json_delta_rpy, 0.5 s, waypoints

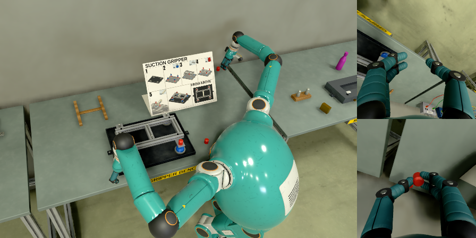R 465 -672 78, 18 -1 -98, 8 100 1, 10, tips 0 -13 145, 12 15 147, -12 14 146. L 381 417 198, 14 0 -99, 0 100 0, 38, tips 0 28 145, 12 -27 147, -12 -27 147. Base. Camera -142 887 1242, 36 -60 -72, -82 -56 6

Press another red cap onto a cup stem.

{"right": {"position": {"x": -50.4, "y": 91.3, "z": 71.5}, "rotation": {"roll": 0.1, "pitch": -0.3, "yaw": -0.1}, "grip": 0.00, "thumb": {"thumb_x": 0.0, "thumb_y": 30.1, "thumb_z": -18.0}, "index": {"index_x": 0.0, "index_y": -27.1, "index_z": -13.0}, "middle": {"middle_x": 0.0, "middle_y": -23.1, "middle_z": -11.0}}, "left": {"position": {"x": -0.2, "y": 0.1, "z": 0.0}, "rotation": {"roll": 0.1, "pitch": 0.0, "yaw": -0.3}, "thumb": {"thumb_x": 0.0, "thumb_y": 0.1, "thumb_z": 0.0}, "index": {"index_x": 0.0, "index_y": -0.1, "index_z": -0.1}, "middle": {"middle_x": 0.0, "middle_y": -0.1, "middle_z": -0.1}}, "base": {"forward": 0.1, "left": 0.2, "turn_left": 0.0}}
